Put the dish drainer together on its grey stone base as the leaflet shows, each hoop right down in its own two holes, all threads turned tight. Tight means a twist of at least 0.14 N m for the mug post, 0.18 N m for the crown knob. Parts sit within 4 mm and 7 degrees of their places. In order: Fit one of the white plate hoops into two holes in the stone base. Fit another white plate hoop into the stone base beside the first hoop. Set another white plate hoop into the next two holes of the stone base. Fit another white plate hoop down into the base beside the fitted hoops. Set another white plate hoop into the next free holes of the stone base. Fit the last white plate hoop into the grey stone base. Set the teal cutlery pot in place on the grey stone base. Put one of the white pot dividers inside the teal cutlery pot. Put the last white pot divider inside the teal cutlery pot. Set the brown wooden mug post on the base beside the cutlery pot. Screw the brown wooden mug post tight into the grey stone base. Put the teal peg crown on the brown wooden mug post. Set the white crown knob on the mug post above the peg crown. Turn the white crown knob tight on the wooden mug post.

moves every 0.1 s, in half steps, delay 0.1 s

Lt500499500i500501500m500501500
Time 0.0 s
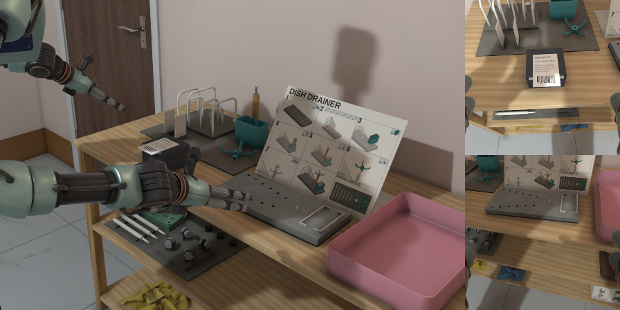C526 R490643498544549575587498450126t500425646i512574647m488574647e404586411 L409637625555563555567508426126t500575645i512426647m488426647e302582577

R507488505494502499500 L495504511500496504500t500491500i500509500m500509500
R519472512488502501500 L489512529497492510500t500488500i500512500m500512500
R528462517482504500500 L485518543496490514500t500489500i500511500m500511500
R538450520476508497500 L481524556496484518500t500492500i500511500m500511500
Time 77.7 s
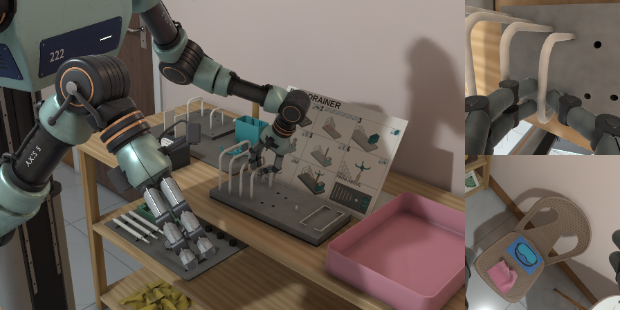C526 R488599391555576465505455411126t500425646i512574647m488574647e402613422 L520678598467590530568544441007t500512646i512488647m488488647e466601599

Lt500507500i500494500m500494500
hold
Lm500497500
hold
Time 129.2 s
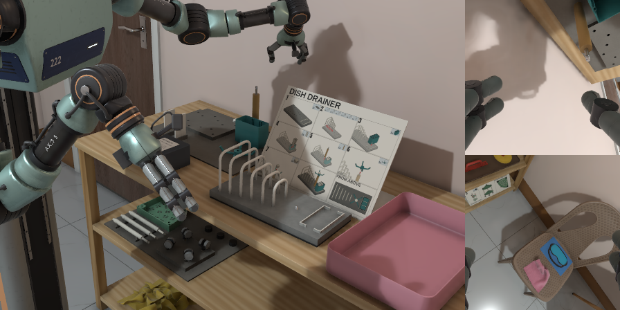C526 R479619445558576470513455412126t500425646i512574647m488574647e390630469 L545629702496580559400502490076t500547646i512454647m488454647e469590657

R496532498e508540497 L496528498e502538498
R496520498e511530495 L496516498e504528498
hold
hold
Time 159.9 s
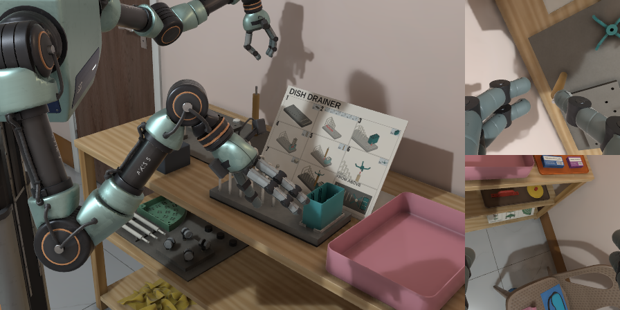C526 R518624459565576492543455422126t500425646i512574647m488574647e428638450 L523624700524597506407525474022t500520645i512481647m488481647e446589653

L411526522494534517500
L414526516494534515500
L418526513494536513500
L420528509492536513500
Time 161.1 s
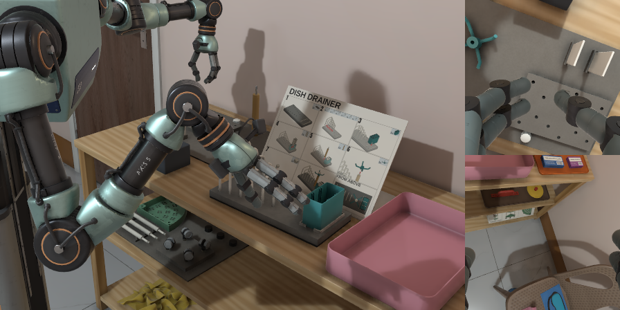C526 R518624459565576492543455422126t500425646i512574647m488574647e428638450 L473650708490598483413500549022t500520645i512481647m488481647e420587663

L424576495489530507500
L434566494493524505500
L450550494496518504500
L470526495
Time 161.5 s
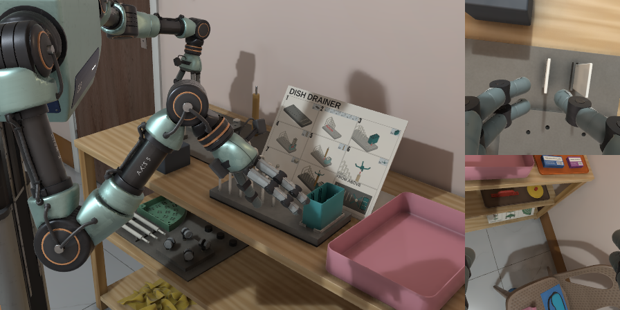C526 R518624459565576492543455422126t500425646i512574647m488574647e428638450 L457666707481596479426500567022t500520645i512481647m488481647e415591663

hold
hold
L500496498500500500500
hold
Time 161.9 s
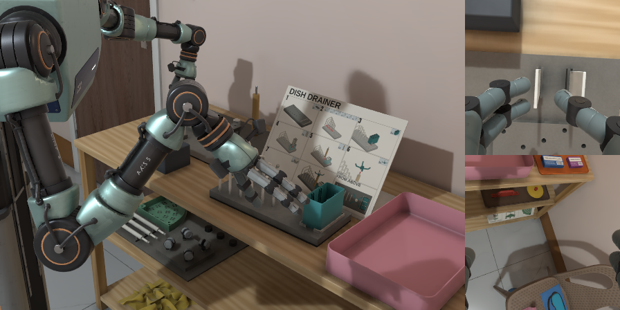C526 R518624459565576492543455422126t500425646i512574647m488574647e428638450 L454669707480596479428500570022t500520645i512481647m488481647e414592662

hold
hold
hold
L498496496
hold
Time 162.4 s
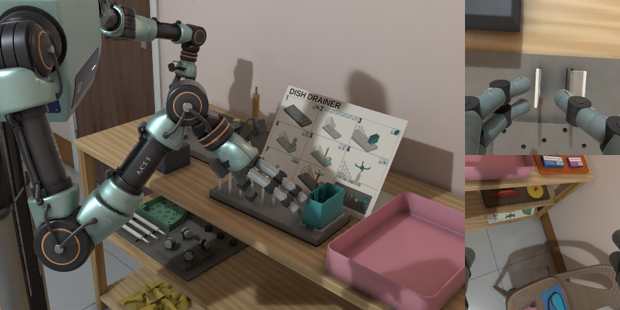C526 R518624459565576492543455422126t500425646i512574647m488574647e428638450 L454669707480596479428500570022t500520645i512481647m488481647e414592662

hold
hold
L501514492502500502500
L503530488504502504500
L500538486
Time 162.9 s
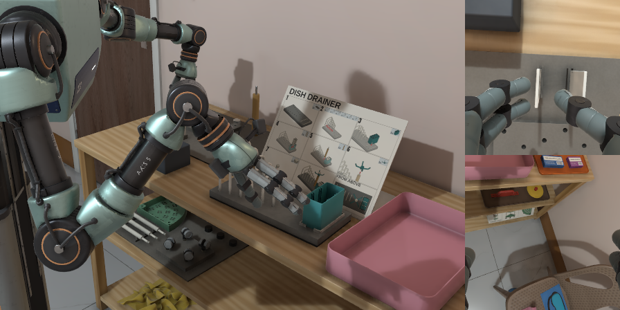C526 R518624459565576492543455422126t500425646i512574647m488574647e428638450 L454670706479596479428499570022t500520645i512481647m488481647e415593662

L495534489502500502500
L491532491
L491528491
L493516493
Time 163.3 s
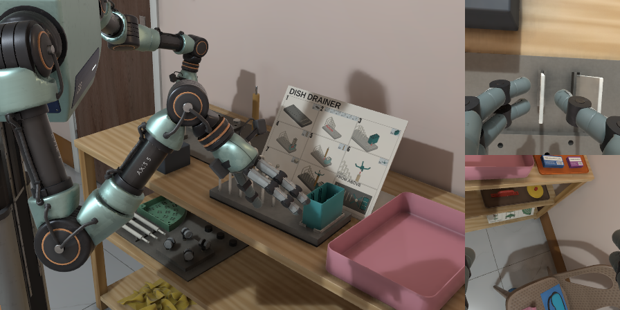C526 R518624459565576492543455422126t500425646i512574647m488574647e428638450 L454679704477595480429497570022t500520645i512481647m488481647e417598659

hold
hold
Lt500496500i500505500m500505500
Lt500495500i500506500
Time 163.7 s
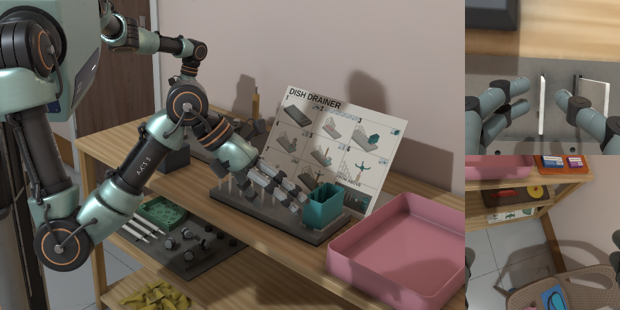C526 R518624459565576492543455422126t500425646i512574647m488574647e428638450 L453681704477595480429497570022t500520645i512481647m488481647e417599659

Lm500506500
Lt500495500i500506500m500506500
Lt500495500i500506500m500506500
Lt500495500i500506500m500506500
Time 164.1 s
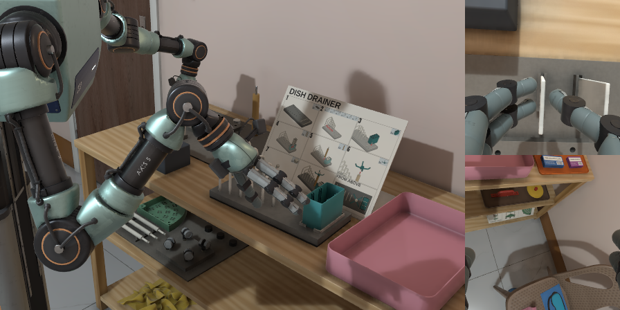C526 R518624459565576492543455422126t500425646i512574647m488574647e428638450 L453681704477595480429497570009t500514645i512488647m488488647e417599659

Lt500495500i500506500m500506500
Lt500495500i500506499m500506499
Lt500498499i500503499m500503499
Lt500493496i500505497m500505497
Lt500488493i500509495m500509495
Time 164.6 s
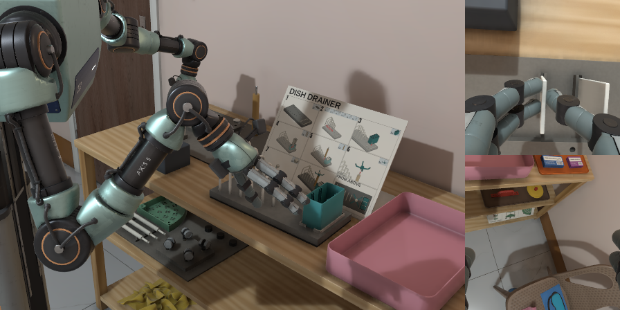C526 R518624459565576492543455422126t500425646i512574647m488574647e428638450 L453681704477595480429497570001t500510646i512492647m488492647e417599659

Lt500487493
Li500510496m500510496
Lt500488495
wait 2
L496472500
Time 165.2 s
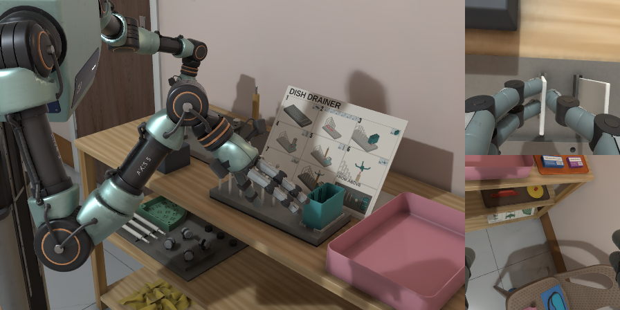C526 R518624459565576492543455422126t500425646i512574647m488574647e428638450 L453681704477595480429497570000t500509645i512493647m488493647e417599659

L496446498500498498500
L512436483498492496500
L532442463497482494500
L557460444495474491500
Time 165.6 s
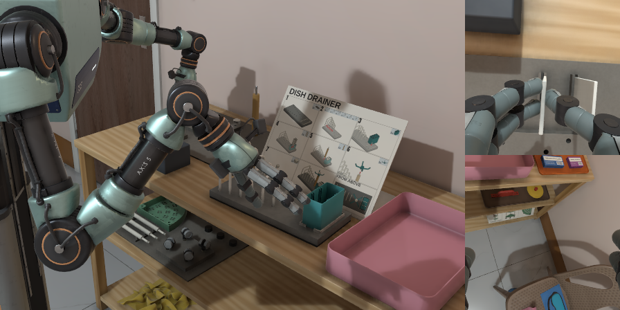C526 R518624459565576492543455422126t500425646i512574647m488574647e428638450 L454673703479596480427498568000t500509645i512493647m488493647e411593662

L574480434493472491500
L583492427491470491500
L581494425491472491500
L577492424491474493500
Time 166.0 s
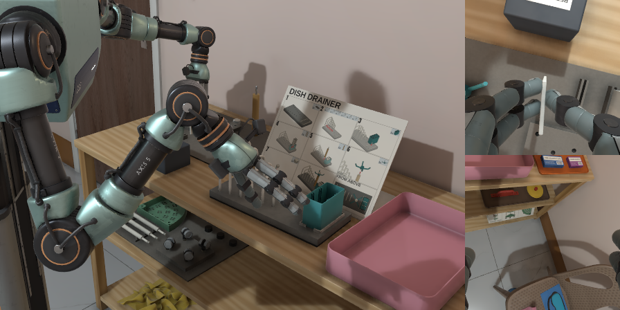C526 R518624459565576492543455422126t500425646i512574647m488574647e428638450 L469668690489595472415505552000t500509645i512493647m488493647e412592662

L575490424491474493500
L577488422491474493500
L575486422493474495500
L574484420492474497500
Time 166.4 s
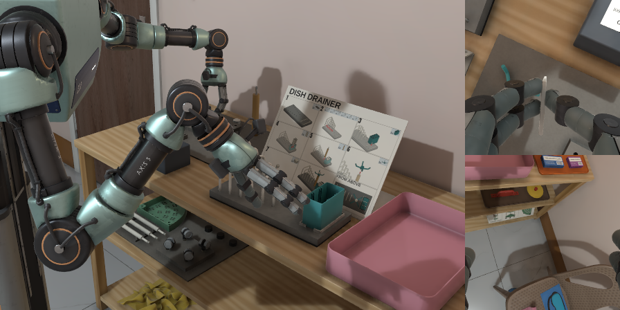C526 R518624459565576492543455422126t500425646i512574647m488574647e428638450 L486666674500594465407512535000t500509645i512493647m488493647e416599659

L572484418490474497500
L570482417490476497500
L568482419492476499500
L568482415492474501500
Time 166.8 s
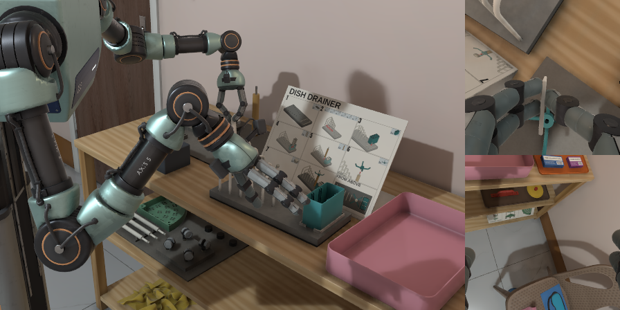C526 R518624459565576492543455422126t500425646i512574647m488574647e428638450 L503663656508591460403516516000t500509645i512493647m488493647e423606653

L564482415492474501500
L564482413494472501500
L562484414494472501500
L560484412494470501500
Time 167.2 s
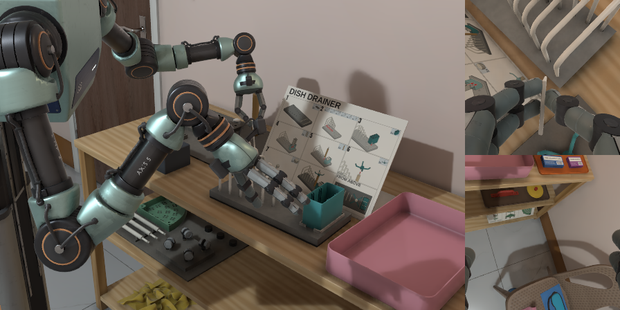C526 R518624459565576492543455422126t500425646i512574647m488574647e428638450 L518660638515589457401515495000t500509645i512493647m488493647e432614644

L563484409494468503500
L563486409493468505500
L563486411495470506500
L563486411497468508500
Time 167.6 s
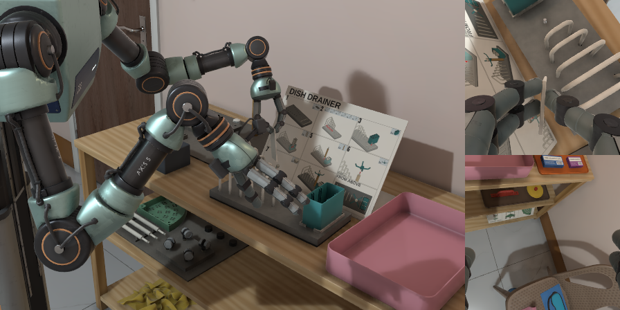C526 R518624459565576492543455422126t500425646i512574647m488574647e428638450 L532657619522588457405511472000t500509645i512493647m488493647e441621631

L561484408497468508500
L559484410499470508500
L559480408499470508500
L559476408503472508500
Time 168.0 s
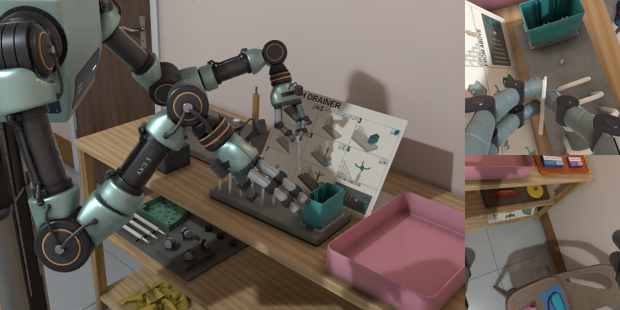C526 R518624459565576492543455422126t500425646i512574647m488574647e428638450 L545654600526588461413504451000t500509645i512493647m488493647e453623614

L555474408505472509500
L553470405507474509500
L549472409511476511500
L541488422513478512500
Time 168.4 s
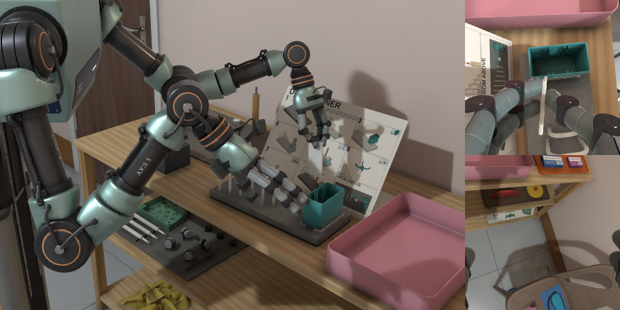C526 R518624459565576492543455422126t500425646i512574647m488574647e428638450 L558649580527591469425500434000t500509645i512493647m488493647e465617595

L531504439513482512500
L514506467509488509500
L503500492504496502500
hold
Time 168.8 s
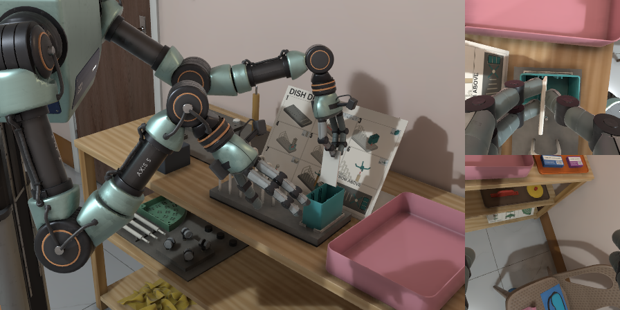C526 R519624459565576492543455422126t500425646i512574647m488574647e428638450 L565649567522596480434500425000t500509645i512493647m488493647e474607582

L496498502
hold
hold
hold
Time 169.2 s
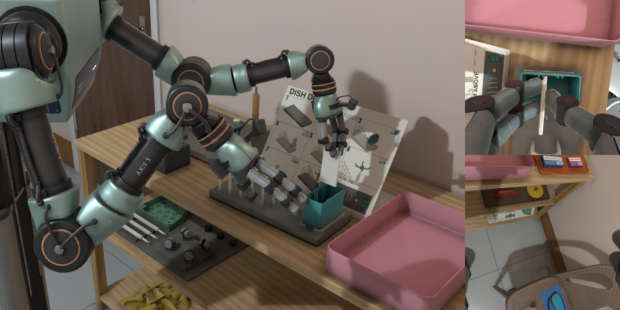C526 R518624459565576492543455422126t500425646i512574647m488574647e428638450 L565649567522596481434500425000t500509645i512493647m488493647e474607582

L496498502
hold
hold
L498498502
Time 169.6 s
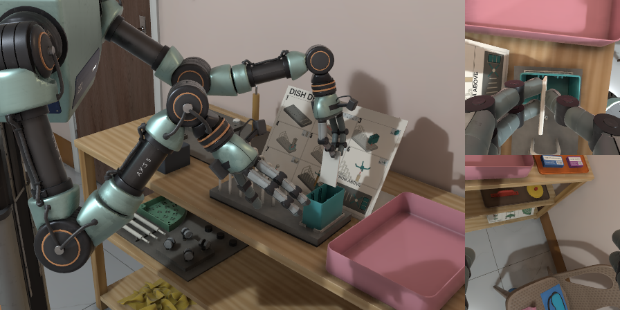C526 R518624459565576492543455422126t500425646i512574647m488574647e428638450 L565649567522596481434500425000t500509645i512493647m488493647e473607582

hold
L498504502502498498500
L500514504507496495500
L500520502509496495500
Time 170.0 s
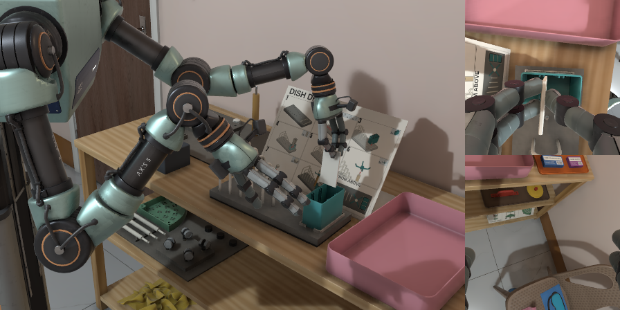C526 R518624459565576492543455422126t500425646i512574647m488574647e428638450 L565650568523596482435502424000t500509645i512493647m488493647e473608582

L498516502504498496500
L496510502
L498504502500500498500
hold
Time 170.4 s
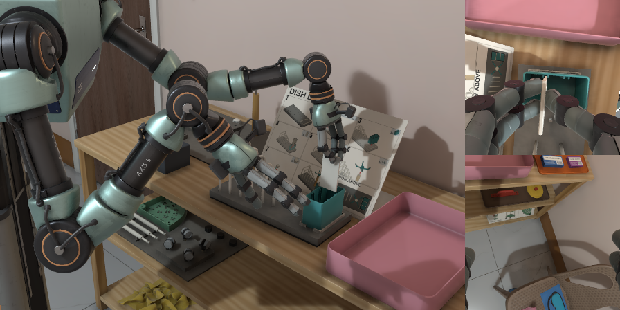C526 R518624459565576492543455422126t500425646i512574647m488574647e428638450 L565654568526596485436505424000t500509645i512493647m488493647e472610581

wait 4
L498496504
hold
hold
hold
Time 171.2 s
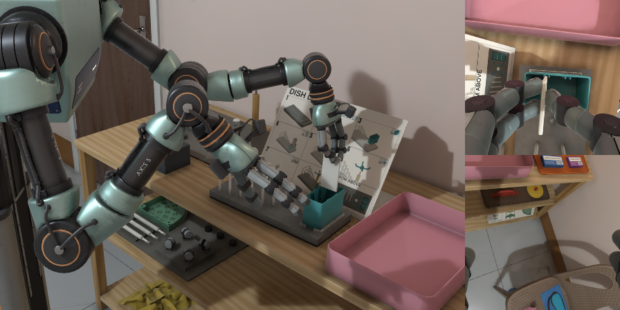C526 R518624459565576492543455422126t500425646i512574647m488574647e428638450 L566654568526595485436506424000t500509645i512493647m488493647e471610581

L496500500
L496504500
L496506500
L498506500
L498508500
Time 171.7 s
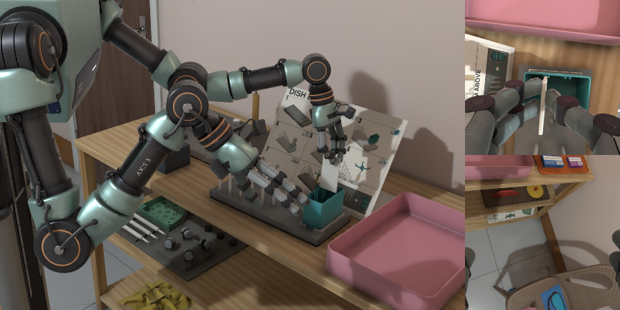C526 R518624459565576492543455422126t500425646i512574647m488574647e428638450 L565655568526595485436506424000t500509645i512493647m488493647e471610581

L498508500
L496506502
hold
hold
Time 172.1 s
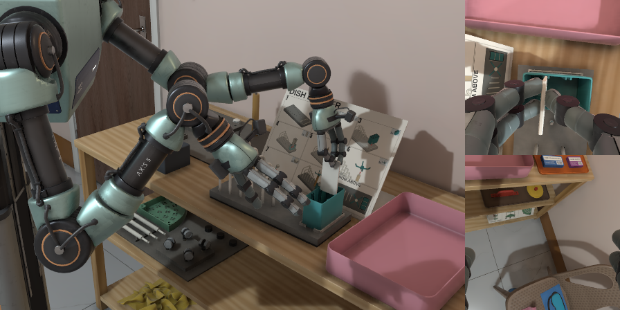C526 R518624459565576492543455422126t500425646i512574647m488574647e428638450 L566657568526595485436506424000t500509645i512493647m488493647e471610581

hold
L498516500
L498534500
L496542502
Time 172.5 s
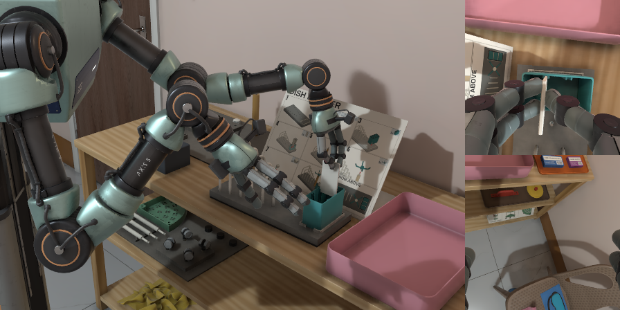C526 R518624459565576492543455422126t500425646i512574647m488574647e428638450 L566659568526595485436506424000t500509645i512493647m488493647e471611581

L496540502
L496542502
L498540502
L498534500
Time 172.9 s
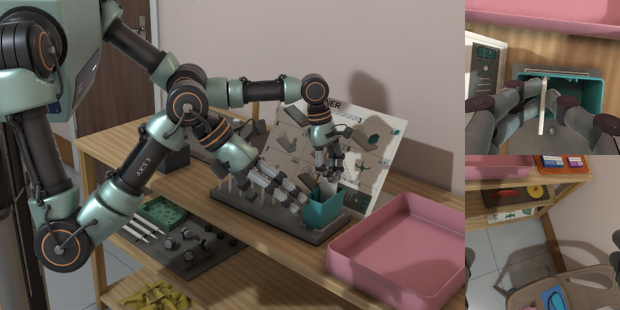C526 R518624459565576492543455422126t500425646i512574647m488574647e428638450 L565669568526595485436505424000t500509645i512493647m488493647e470611581

L498528500
L498520500
L498512502
hold
